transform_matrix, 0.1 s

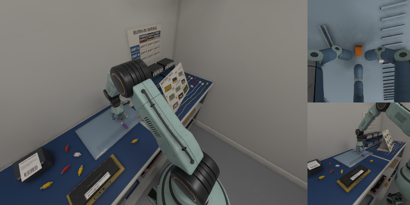R 542 -49 31, 0 -1 -100, -76 65 -1, 25, tips 0 -21 133, 17 10 133, -18 10 132. Base. Camera 26 149 680, 47 -53 -70, -75 -66 0
matrix: -0.651 -0.759 0.004 0.542 -0.759 0.651 -0.006 -0.049 0.002 -0.007 -1.000 0.031; gripper: 0.025; thumb: 0.000 -0.021 0.133; index: 0.017 0.010 0.133; middle: -0.018 0.010 0.132
base: 0.000 0.000 0.000

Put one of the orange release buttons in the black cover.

matrix: -0.655 -0.755 0.006 0.542 -0.755 0.655 -0.006 -0.049 0.001 -0.008 -1.000 0.017; thumb: 0.000 -0.020 0.133
